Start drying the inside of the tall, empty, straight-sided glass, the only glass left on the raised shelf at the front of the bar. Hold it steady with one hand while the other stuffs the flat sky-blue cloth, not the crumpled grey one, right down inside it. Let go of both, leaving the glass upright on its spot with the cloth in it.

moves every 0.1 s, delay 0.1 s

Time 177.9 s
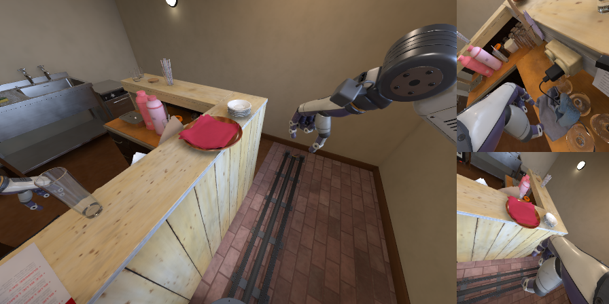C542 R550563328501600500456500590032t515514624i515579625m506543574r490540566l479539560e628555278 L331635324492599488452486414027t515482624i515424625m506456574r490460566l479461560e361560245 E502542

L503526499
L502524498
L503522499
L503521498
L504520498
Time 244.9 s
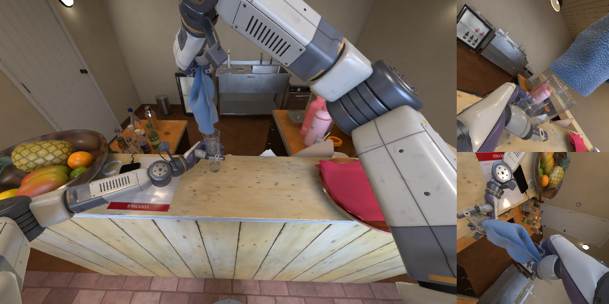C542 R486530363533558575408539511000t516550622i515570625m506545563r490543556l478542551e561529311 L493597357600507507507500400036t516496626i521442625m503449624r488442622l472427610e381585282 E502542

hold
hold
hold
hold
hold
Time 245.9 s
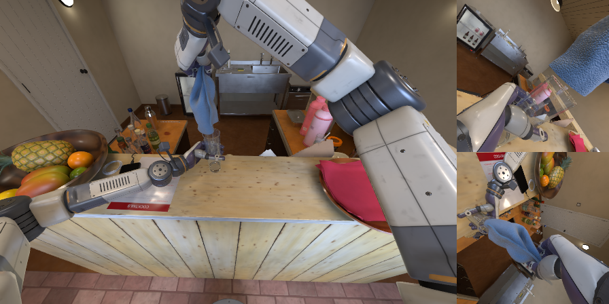C542 R488530362533557575408539511000t516550622i515570625m506545563r490543556l478542551e563530311 L493597357600507507507500400037t515497626i521442625m504449624r488442621l472427610e382585282 E502542

R511501497e511498498 Lm500502499r500501500
R510501497
R509502497
R507503497
R505506498
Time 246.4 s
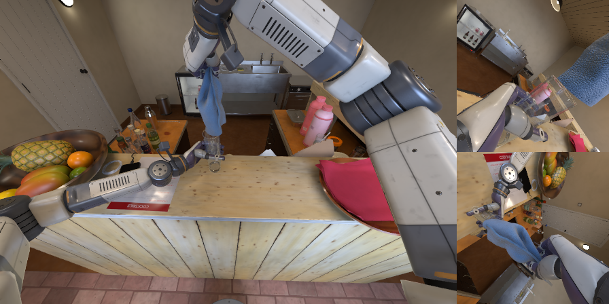C542 R493531361534557575409539511000t516550622i515570625m506545563r490543556l478542551e568529311 L493597357600507507507500400037t515497626i521442625m504449624r488442622l472427610e381585283 E502542

R502508499
R500511500
R500511500
R500507500
hold
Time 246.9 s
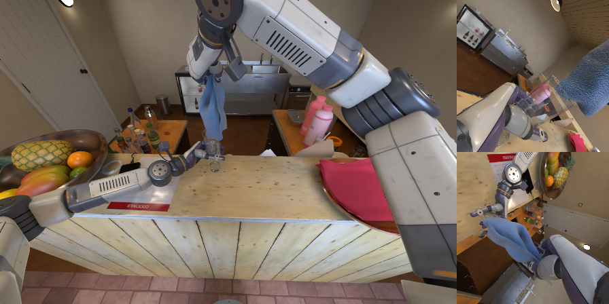C542 R494535360534557575409540511000t516550622i515570625m506545563r490543556l478542551e570532311 L493597357600507507507500400037t515497626i521442625m504449624r488442622l472427610e381585282 E502542

hold
hold
hold
hold
R497499503
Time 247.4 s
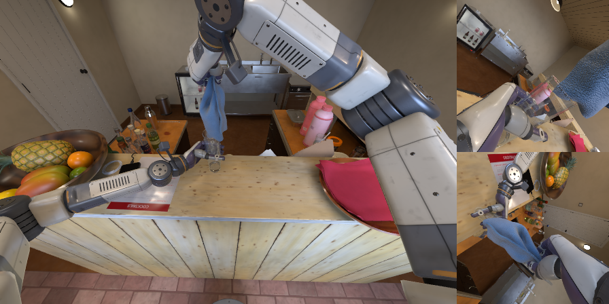C542 R494535360534557575409539511000t516550622i515570625m506545563r490543556l478542551e570533311 L493597357600507507507500400037t515497626i521442625m504449624r488442622l472427610e381585283 E502542

R495499506 Lm500500499r500502499
R493498508500501501500
R492499508
R492499508
R493500508501500500500
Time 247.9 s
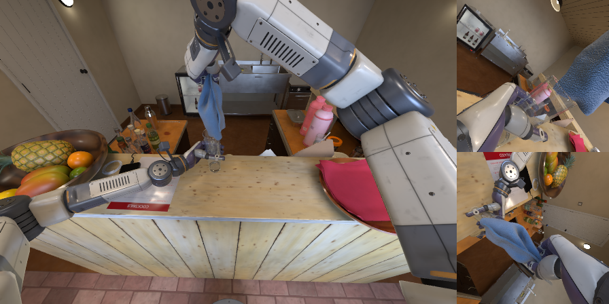C542 R491535363534558574409539512000t516550622i515570625m506545563r490543556l478542551e567532312 L493597357600507507507500400037t515497626i521442625m504449623r488443621l472427610e381585282 E502542

R493500507
R492500507
R492500507 Lm500500501
R492501507
R492501507
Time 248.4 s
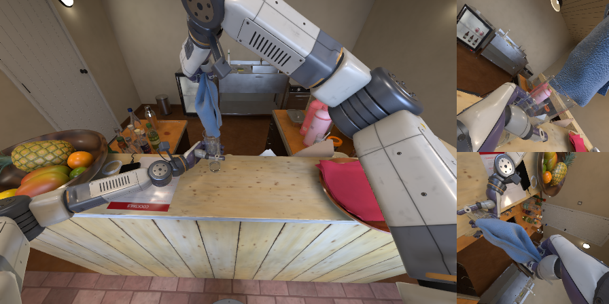C542 R488535366534557575409539512000t516550622i515570625m506545563r490543556l478542551e563532312 L493597357600507507507500400037t515497626i521442625m504448623r488443621l472427610e381585282 E502542

R493501507 Lm500502499r500501500
R496500505
hold
hold
hold
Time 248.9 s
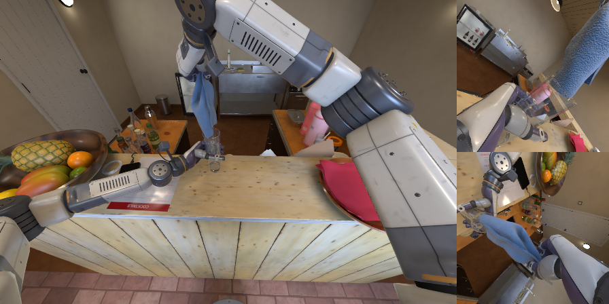C542 R485535369534557575409539512000t516550622i515570625m506545563r490543556l478542551e560532312 L493597357600507507507500400037t515497626i521442625m504449624r488442622l472427610e381585282 E502542

R500500500
hold
hold
hold
hold
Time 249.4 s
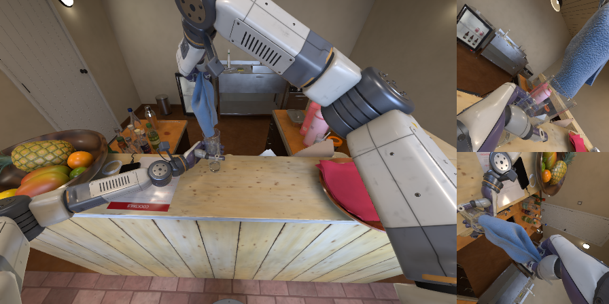C542 R485535369534557575409539512000t516550622i515570625m506545563r490543556l478542551e560532312 L493597357600507507507500400037t515497626i521442625m504449624r488442622l472427610e381585282 E502542

R499501497
R498502493
R498503491499499499500 Li499511496m500501500r500502499
R498503491
R498503492
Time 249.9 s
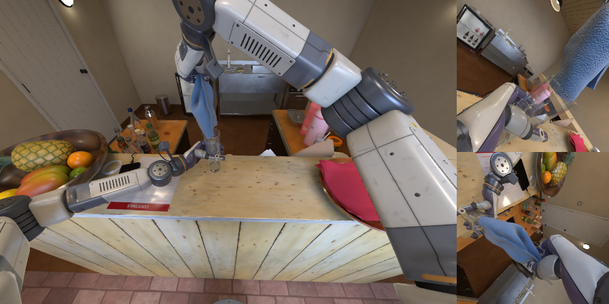C542 R485536367534557575409539511000t516550622i515570625m506545563r490543556l478542551e560532312 L493597357600507507507500400037t515497626i521442625m504449624r488442622l472427610e381585282 E502542

R498504492 Li500508498
R498503491
R498503491
R498502491 Li499511496m500500499
R498503492
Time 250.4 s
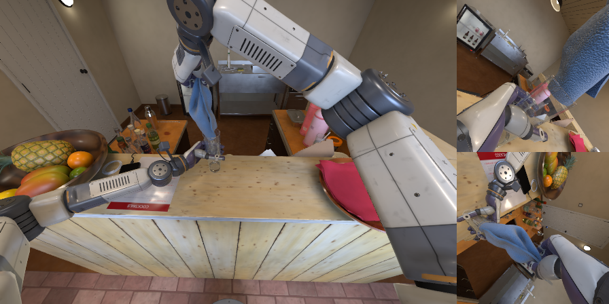C542 R484537362534557575409539511000t516550622i515570625m506545563r490543556l478542551e561532312 L493597357600507507507500400037t515497626i521441626m504449624r487443621l472427610e381585282 E502542

R498502495
R499501498 Li500508498
hold
hold
R500503501 Li500511496
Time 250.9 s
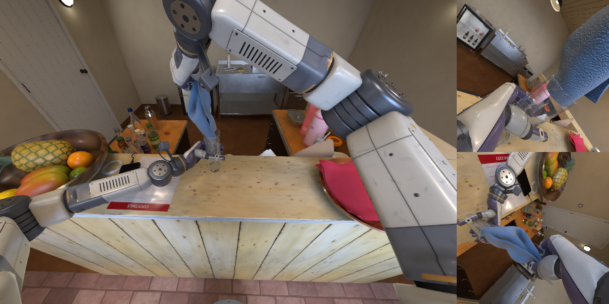C542 R483538360534557575409539511000t516550622i515570625m506545563r490543556l478542551e561533312 L493597357600507507507500400037t515497626i520441625m504449624r487443621l472427610e381585282 E502542

R500507502
R500508505
R500506507 Li499509498m500500501
R500504508
R500504508
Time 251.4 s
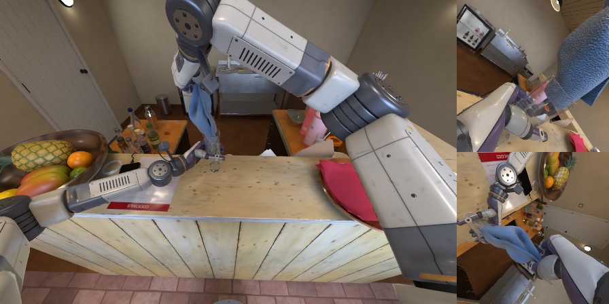C542 R483541362534557575409539511000t516550622i515570625m506545563r490543556l478542551e561534313 L493597357600507507507500400037t515497626i521442625m504448624r487442621l472427610e381585282 E502542

R499503509 Li500512496m500502499
R499502510
R499502510
R499502510 Li499509497
R499502509
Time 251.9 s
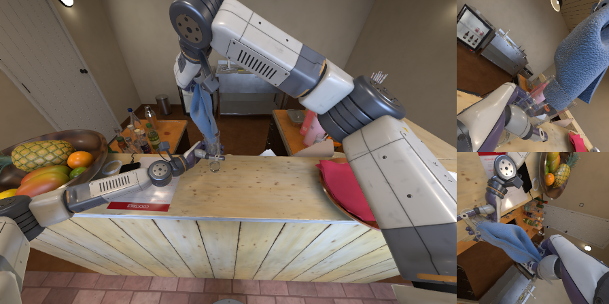C542 R483542366534557575409539511000t516550622i515570625m506545563r490543556l478542551e560535313 L493597357600507507507500400037t515497626i521442625m504449624r487443621l472427610e381585282 E502542

R500501509
R500501506 Li500511496
hold
R500500500501500500500
Li499508498
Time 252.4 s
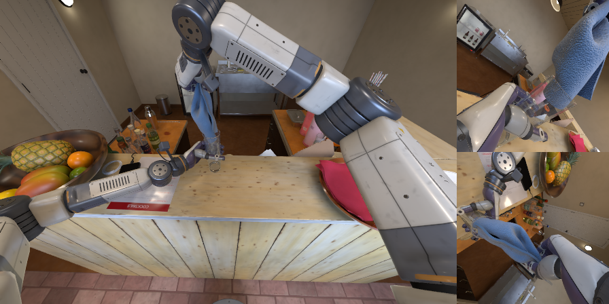C542 R483543370534557575409539511000t516550622i515570625m506545563r490543556l478542551e559536313 L493597357600507507507500400036t515497626i521443625m504449624r487443621l472427610e381585282 E502542

hold
hold
R499503499 Li500511497
R498506498
R498508498500501501500
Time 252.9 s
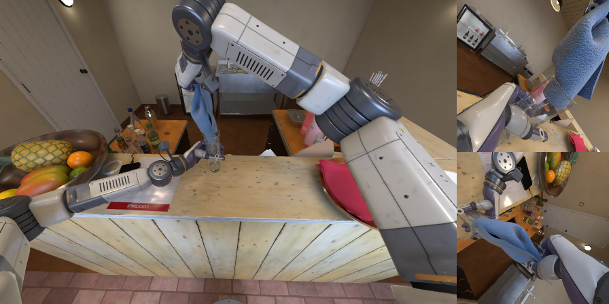C542 R483543370534557575409539511000t516550622i515570625m506545563r490543556l478542551e559536313 L493597357600507507507500400037t515497626i521441626m504449624r487443621l472427610e381585282 E502542

R498508498
R499508498 Li499510496m501500500
R499508497
R500508497
R500508496
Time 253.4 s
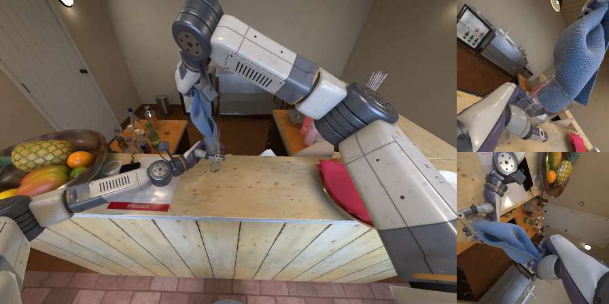C542 R482547368534557575408538512000t516550622i515570625m506545563r490543556l478542551e560538314 L493597357600507507507500400036t515497626i521442625m505449624r487442621l472427610e381585282 E502542

R501508497e505501500
R501507497
R501504498
hold
hold
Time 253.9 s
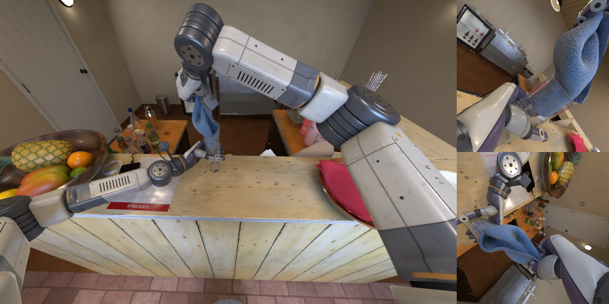C542 R482550367534557575408538512000t516550622i515570625m506545563r490543556l478542551e562539314 L493597357600507507507500400036t515497626i521443625m505449624r487442621l472427610e381585282 E502542

hold
R497501500
R494501501500499499500
R491502501
R492502501
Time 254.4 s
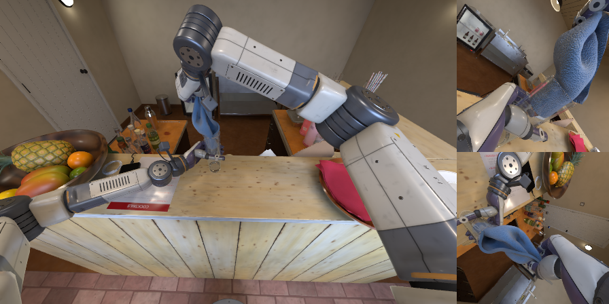C542 R481551367534557575409539512000t516550622i515570625m506545563r490543556l478542551e561540314 L493597357600507507507500400036t515497626i521443625m505449624r487443621l472427610e381585282 E502542

R494504500
R497505499499500500500
R498507498
R498507498 Lt500490501m499499501r500502499
R498506498
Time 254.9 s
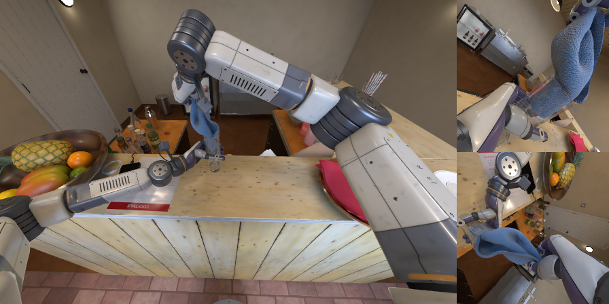C542 R479552367534557575409539511000t516550622i515570625m506545563r490543556l478542551e559540314 L493597357600507507507500400036t515497626i521443625m505449624r487442621l472427610e381585282 E502542

R499502499 Lm500502499
hold
hold
hold
R504501500
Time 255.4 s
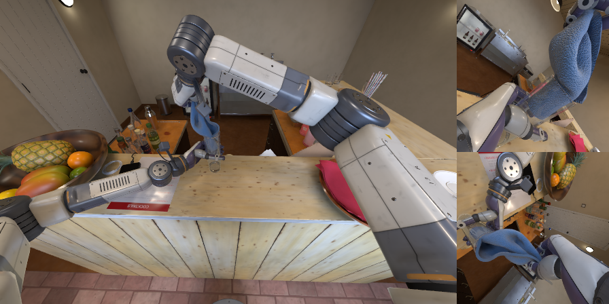C542 R478554366534557575409539511000t516550622i515570625m506545563r490543556l478542551e559541314 L493597357600507507507500400035t515496627i521442625m505449624r487443621l472427610e381585282 E502542

R507502500
R509502499
R509501500
R509501499
R509502499
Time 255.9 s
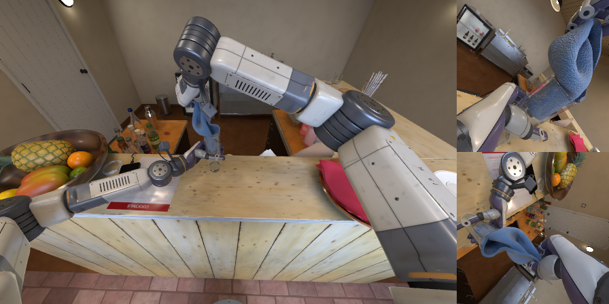C542 R481554366534557575409539511000t516550622i515570625m506545563r490543556l478542551e561542314 L493597357600507507507500400035t515496627i521442625m505449624r487443621l472427610e381585282 E502542

R509503499
R508503499
R507504498 Lm500500499
R506506498500501500500
R506507497
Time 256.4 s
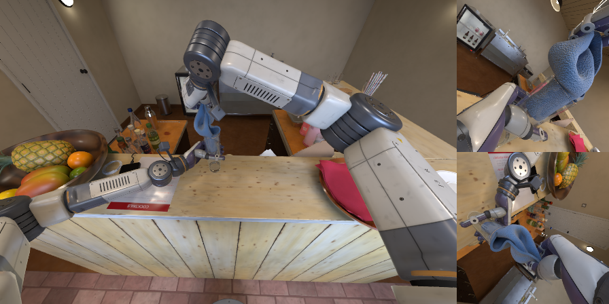C542 R485556366533557575409539511000t516550622i515570625m506545563r490543556l478542551e566543314 L493597357600507507507500400035t515496627i521442625m505449624r487443621l472427610e381585282 E502542

R505507497
R504507497
R502507496
R501507496
R501507496 Lm500500501
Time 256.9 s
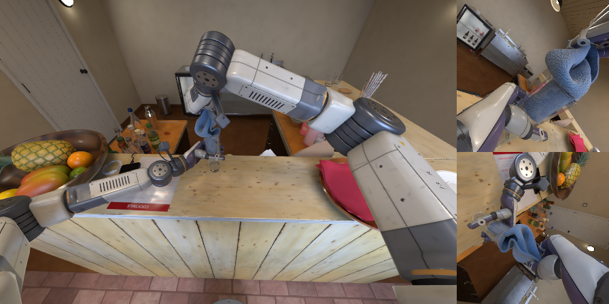C542 R488559364534557575409539511000t516550622i515570625m506545563r490543556l478542551e568545314 L493597357600507507507500400036t515496627i521442625m505449623r487443621l472427610e381585282 E502542

R501505497
hold
Lt499491501m500502499r501502499
hold
hold
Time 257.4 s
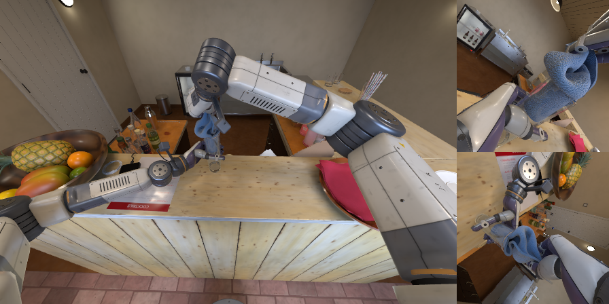C542 R488561363534557575409539512000t516550622i515570625m506545563r490543556l478542551e569546314 L493597357600507507507500400036t515496627i521442625m505448624r487443621l472427610e381585282 E502542

R501499500505499505500
R503497499509499509500
R506497499512500512500
R506496499512500512500
R505497499512499512500
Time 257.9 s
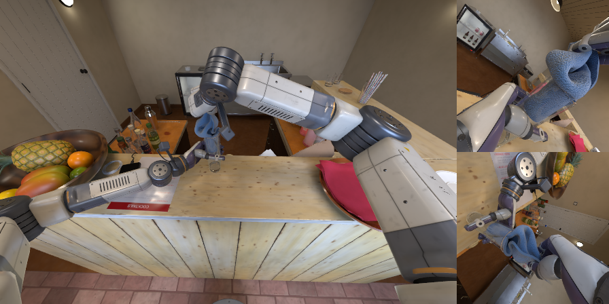C542 R489560363528553580405529514000t515550622i515570625m506545563r490543556l478542551e575550314 L493597357600507507507500400036t515497626i521442625m505449624r488443621l472427610e381585282 E502542

R505496499512499512500
R505496499512499512500
R505496498511499512500
R505496498509499509500
R506496498506500506500
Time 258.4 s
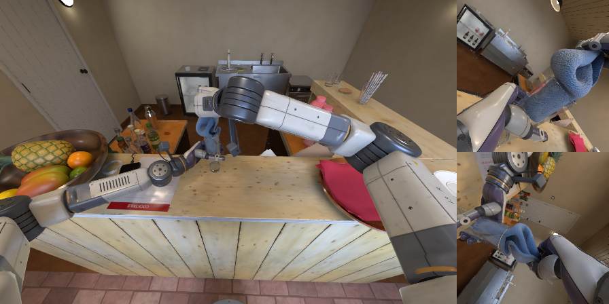C542 R491558363517541590402506516000t514550622i515570625m506545563r490543556l478542551e584558311 L493597357600507507507500400036t515497626i521442625m505449624r488443621l472427610e381585282 E502542

R506495499
R506494499
R504496499
hold
hold
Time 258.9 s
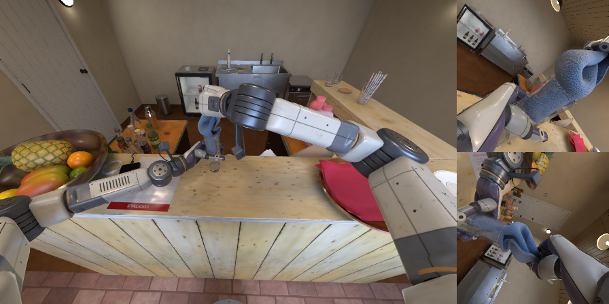C542 R494555362515537592401500517000t513550622i515570625m506545563r490543556l478542551e588560310 L493597357600507507507500400036t515497627i521442625m505449624r488443621l472427610e381585282 E502542

hold
R498497500e501493500 Lt500490501m499500500r500501500
R496493499e497492502
R495491498 Le500503499
R495493497
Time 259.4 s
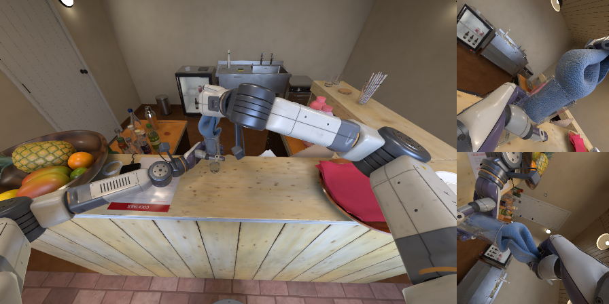C542 R493554362515537592401500517000t513550622i515570625m506545563r490543556l478542551e587558310 L493597357600507507507500400036t515497627i521442625m504449624r488442621l472427610e381586282 E502542

R495490498
R495493498 Lr500503499
R496492498
R495492498
R495492498
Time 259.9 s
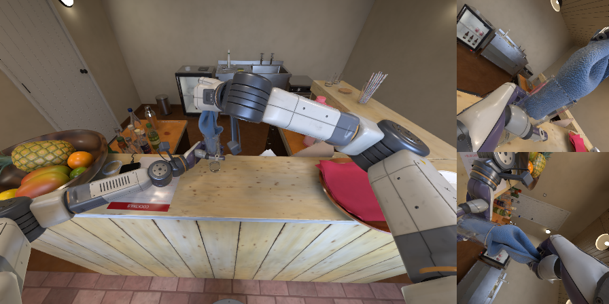C542 R491550361516537592401500517000t513550622i515570625m506545563r490543556l478542551e585555311 L493597357600507507507500400036t515496627i521442625m504448624r488443621l472427610e382586282 E502542

R495493499
R497496499
hold
hold
R500500500
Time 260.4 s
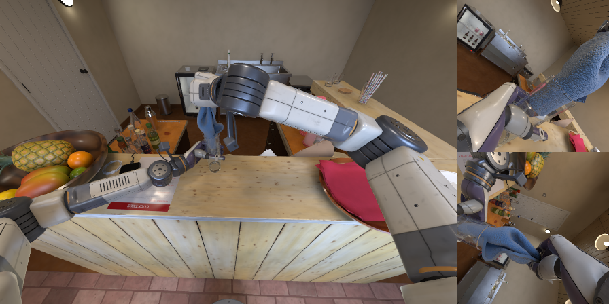C542 R489548360516537592401500517000t513550622i515570625m506545563r490543556l478542551e583554312 L493597357600507507507500400036t515496627i521442625m504448624r488443621l472427610e382586282 E502542

Lt499491501m501501500
R500501500
R500504499
R501507499499500501500
R502509499
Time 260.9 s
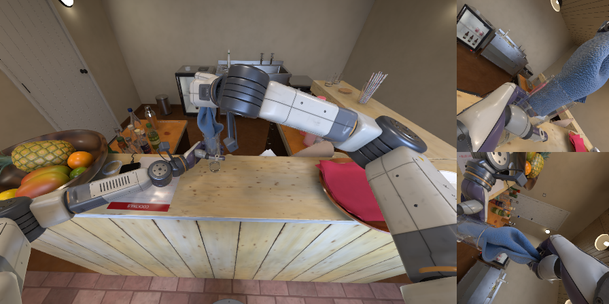C542 R489548360516537592401500517000t513550622i515570625m506545563r490543556l478542551e583554312 L493597357600507507507500400036t515497627i521442625m504449624r488443621l472427610e382586282 E502542

R502509499
R501509499
R501508499
R500508499
R500508499
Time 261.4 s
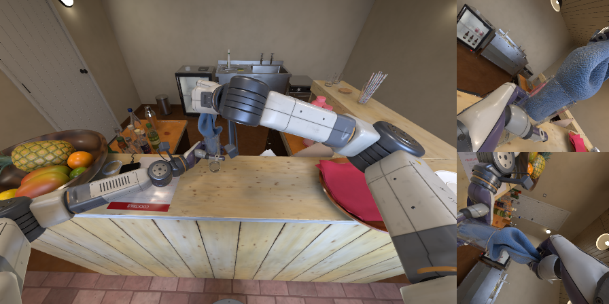C542 R490552359515538591401500517000t513550622i515570625m506545563r490543556l478542551e584557311 L493597357600507507507500400037t515497627i521442625m504449625r488443621l472427610e381586282 E502542

R500509499
R500509499
R500509499
R500507500 Lm500499500r500502499
hold
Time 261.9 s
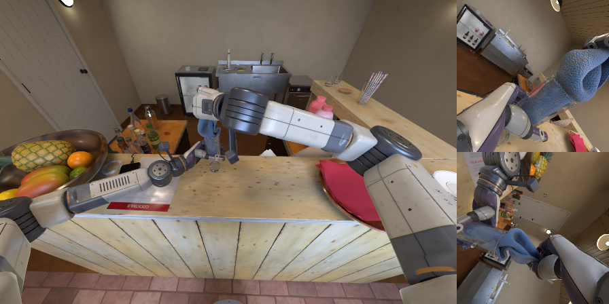C542 R490556359515538591401499517000t513550622i515570625m506545563r490543556l478542551e585560311 L493597357600507507507500400037t515497627i521442625m504449625r488443621l472427610e381586282 E502542

hold
Li500509498m500503499
hold
hold
R502500502 Li499511496m500501499
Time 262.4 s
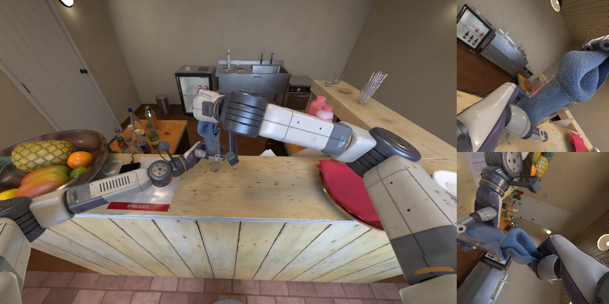C542 R490557359515538591401499517000t513550622i515570625m506545563r490543556l478542551e585560311 L493597357600507507507500400037t515497627i521441625m504449624r487443621l472427610e382586282 E502542

R504501504
R506502505
R506502505 Li500508498
R506501505
R506501505 Li500509497
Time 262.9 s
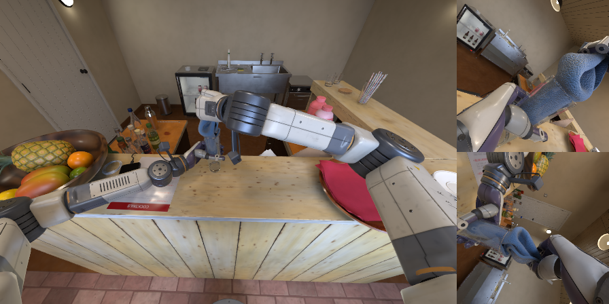C542 R492558361515538591401500517000t513550622i515570625m506545563r490543556l478542551e586561310 L493597357600507507507500400037t515497627i521442625m504449624r487443621l472427610e382586282 E502542

R505502504 Li499511496
R503504504500500499500
R501506502
R500507500 Li500508498
R499507498
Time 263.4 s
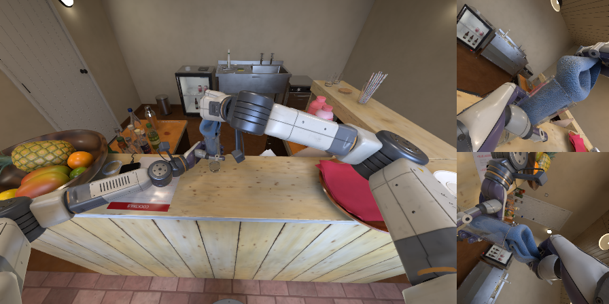C542 R494559363516538591401500517000t513550622i515570625m506545563r490543556l478542551e588562310 L493597357600507507507500400036t515497627i521442625m504449624r487443621l472427610e381586282 E502542

R498507498
R497506497 Li499511497m500500499
R496506496
R495505496
R495505496 Li499510497m500500501
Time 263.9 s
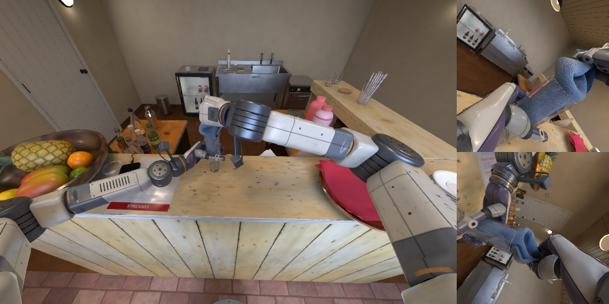C542 R493563361516538591401500517000t513550622i515570625m506545563r490543556l478542551e588564310 L493597357600507507507500400037t515497627i521441626m504448623r487443621l472427610e381586282 E502542

hold
R498502498
Lt500491501m500502499r500501500
hold
hold
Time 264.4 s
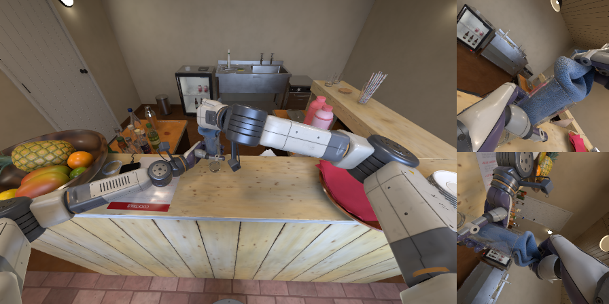C542 R491564360516538591401500517000t513550622i515570625m506545563r490543556l478542551e587565310 L493597357600507507507500400038t515497627i520441626m504448624r487442621l472427610e381586282 E502542

R500502499498499501500
R500504498495499501500
R500506498493500502500 Lr501502499
R500505498492500502500
R499505498492500502500
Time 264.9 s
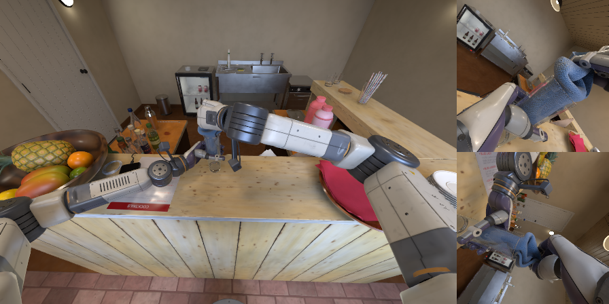C542 R491565360515542590401500516000t513550622i515570625m506545563r490543556l478542551e587565310 L493597357600507507507500400037t515497627i520441626m504449624r487442622l472427610e382586282 E502542

R499505498491500501500
R499505498491500502500
R500504498490500502500
R500504498489500502500
R500504499489500502500
